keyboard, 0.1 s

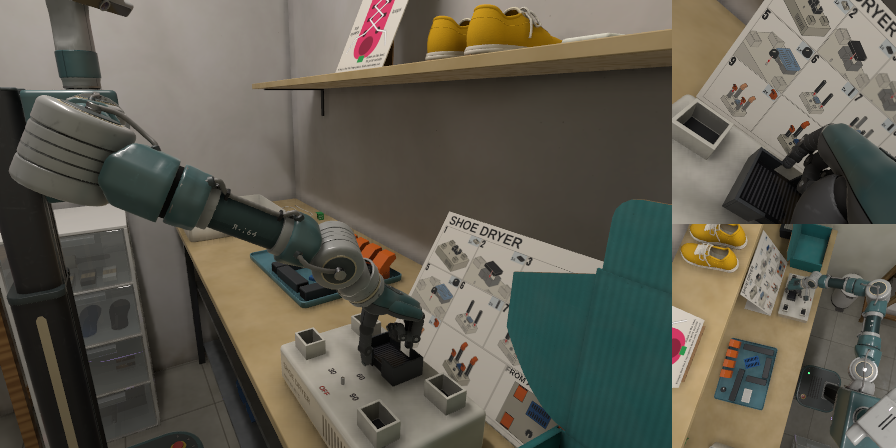R 84 391 572, 2 100 1, 88 -2 48, 48, tips 15 2 124, 15 86 126, 7 44 73, -10 40 63, -21 39 57. Base. Camera 497, 0 30 96, 100 1 0

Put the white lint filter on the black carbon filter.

> a10 r11 w16 x5 thumb 0 1 0 ring 0 0 1
